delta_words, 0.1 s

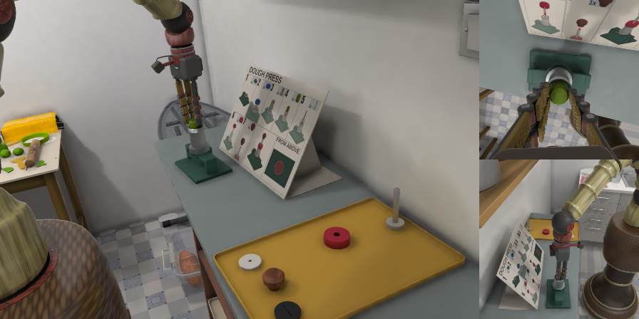R -179 407 1158, 0 100 0, 61 0 -79, 31. Camera 574, -5 43 90, 99 11 0

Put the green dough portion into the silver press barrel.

R down 8 tipaway 0 open 11
